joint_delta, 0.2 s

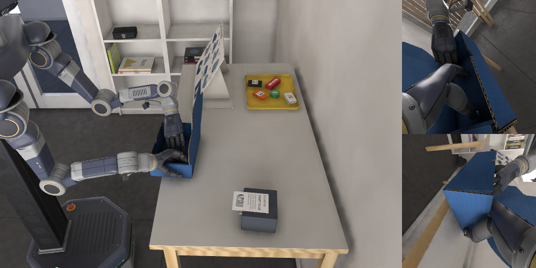R joints -11 12 21 94 36 -63 -109, 567 -173 824, 73 -17 -67, 23 97 1, 23, tips 12 29 123, 20 69 125, 4 65 123, -13 65 122, -28 67 109. L joints -11 42 -4 60 39 -86 -85, 556 -19 815, 22 -5 -97, 15 99 -2, 96, tips 15 12 122, 21 -102 125, 4 -107 125, -13 -107 122, -28 -104 102. Torso joints 548. Base. Camera 600 -1073 1768, 4 76 -65, 99 -10 -5

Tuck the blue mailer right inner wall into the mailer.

R502497500473509518481487t503499501i501501500m500503502r500500500l500500500 L500498498481497507491491t503495501i503511502m500500500r500500500l500500500 T499 B500500500
